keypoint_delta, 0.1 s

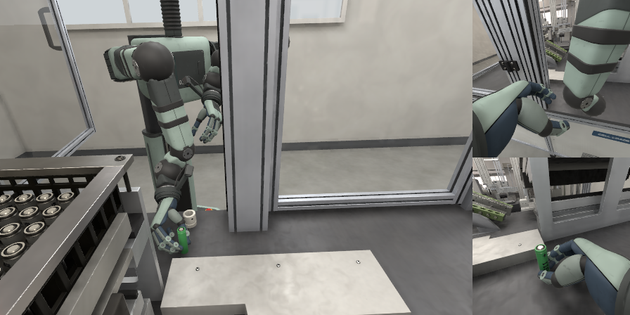R -134 425 413, 64 60 -49, -61 0 -79, 12, tips 13 25 104, 20 50 106, 6 50 105, -8 34 53. L -115 263 669, -52 74 -42, -63 1 78, 46, tips 13 -11 104, 20 -69 105, 5 -69 105, -8 -34 56. Camera 444, -1 45 89, 100 2 0

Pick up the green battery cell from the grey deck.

R500500500492499490507499509t501514495i498492497m500494497r500500498 L500500500500500500500500500t500499500i500500500m500500500r500500500
